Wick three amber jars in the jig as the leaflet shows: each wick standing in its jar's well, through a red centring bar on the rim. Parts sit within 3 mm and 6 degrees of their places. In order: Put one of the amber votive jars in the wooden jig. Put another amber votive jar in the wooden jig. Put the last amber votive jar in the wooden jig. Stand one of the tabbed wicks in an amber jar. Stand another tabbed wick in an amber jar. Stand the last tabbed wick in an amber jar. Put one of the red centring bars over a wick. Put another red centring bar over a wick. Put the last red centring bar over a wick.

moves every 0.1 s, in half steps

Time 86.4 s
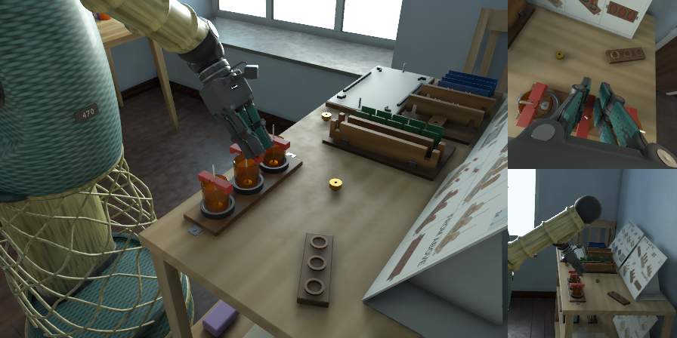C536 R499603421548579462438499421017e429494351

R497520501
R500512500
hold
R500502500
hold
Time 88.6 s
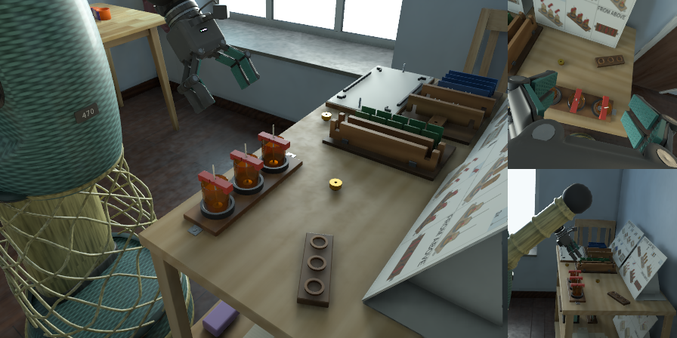C536 R487574421549579462438500421111e408480346

R496492500
hold
hold
hold
hold
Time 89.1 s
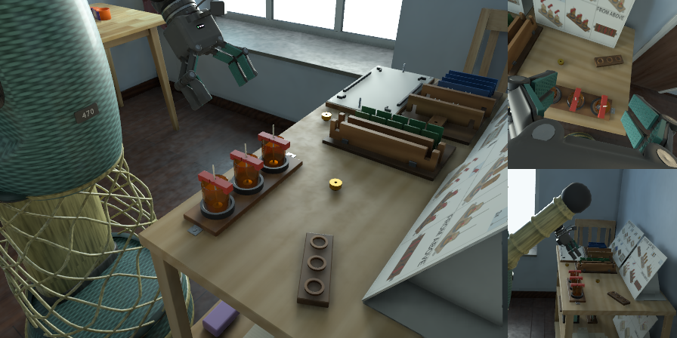C536 R486573421548579462438500421111e407479346

hold
hold
hold
hold
hold
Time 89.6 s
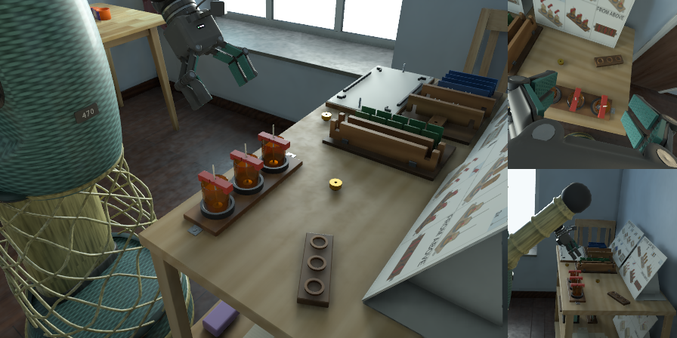C536 R486573421548579462438500421111e407479346

done
